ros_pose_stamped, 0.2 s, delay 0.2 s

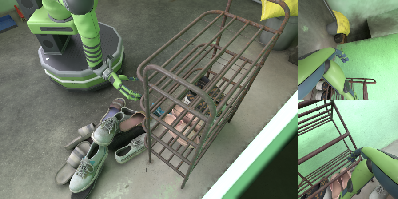R 499 -553 424, 88 8 -47, 16 -98 14, 118, tips 15 -28 141, 23 110 144, 6 110 144. L 635 -19 707, 56 -81 16, -79 -46 40, 118, tips 15 27 141, 23 -110 144, 6 -110 144. Camera 614 -1223 1217, -5 60 -80, 100 6 -2
right_pose: {position: {x: 0.4992, y: -0.5528, z: 0.4236}, orientation: {x: 0.851, y: 0.107, z: 0.514, w: 0.017}}
right_gripper: {position: 0.1181}
right_thumb: {thumb_x: 0.0151, thumb_y: -0.0277, thumb_z: 0.1408}
right_index: {index_x: 0.0231, index_y: 0.1102, index_z: 0.1438}
right_middle: {middle_x: 0.0062, middle_y: 0.1104, middle_z: 0.1437}
left_pose: {position: {x: 0.6347, y: -0.0188, z: 0.7068}, orientation: {x: 0.622, y: -0.177, z: 0.587, w: 0.488}}
left_gripper: {position: 0.1181}
left_thumb: {thumb_x: 0.0151, thumb_y: 0.0275, thumb_z: 0.1409}
left_index: {index_x: 0.0232, index_y: -0.1102, index_z: 0.1438}
left_middle: {middle_x: 0.0061, middle_y: -0.1103, middle_z: 0.1437}

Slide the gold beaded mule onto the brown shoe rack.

right_pose: {position: {x: 0.4976, y: -0.5392, z: 0.3085}, orientation: {x: 0.886, y: 0.164, z: 0.433, w: 0.008}}
left_pose: {position: {x: 0.6346, y: -0.0189, z: 0.7068}, orientation: {x: 0.621, y: -0.177, z: 0.587, w: 0.488}}
